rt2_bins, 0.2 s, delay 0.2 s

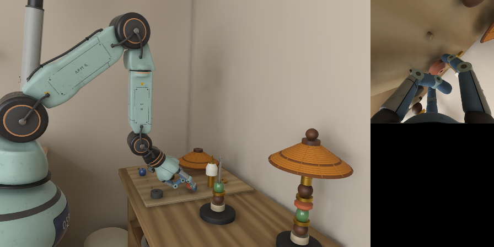R 459 157 846, 69 14 -71, 70 14 70, 45, tips 0 28 102, 28 15 153, -28 14 152. Base. Camera 256 -797 1265, 19 96 -19, 98 -19 3

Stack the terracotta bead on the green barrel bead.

0 130 110 155 121 125 113 202 128 128 128 128 128 128 128 128 128 128 128 128
